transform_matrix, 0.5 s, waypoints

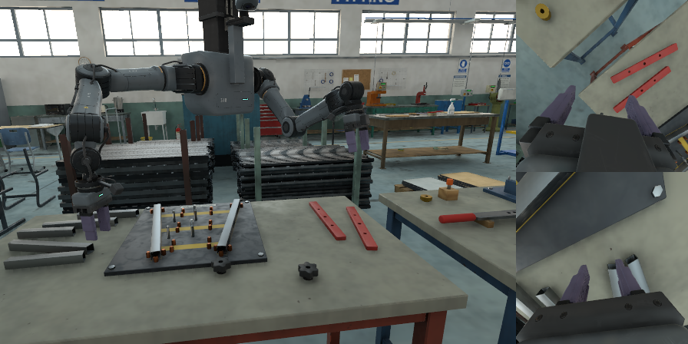R 267 -713 45, 0 0 -100, 58 -82 0, 49. L 658 76 208, 24 -7 -97, -1 -100 7, 94. Base. Camera 1127 -973 409, -66 71 -25, 73 68 -2
right matrix: 0.817 0.577 0.002 0.267 0.577 -0.817 0.000 -0.713 0.002 0.001 -1.000 0.045; gripper: 0.049
left matrix: 0.972 -0.008 0.235 0.658 0.009 -0.998 -0.070 0.076 0.235 0.070 -0.969 0.208; gripper: 0.094
base: 0.000 0.000 0.000

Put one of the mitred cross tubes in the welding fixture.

right matrix: 0.818 0.576 0.001 0.249 0.576 -0.818 0.000 -0.746 0.001 0.001 -1.000 0.050; gripper: 0.035
left matrix: 0.972 -0.008 0.235 0.658 0.009 -0.997 -0.070 0.076 0.235 0.070 -0.969 0.208
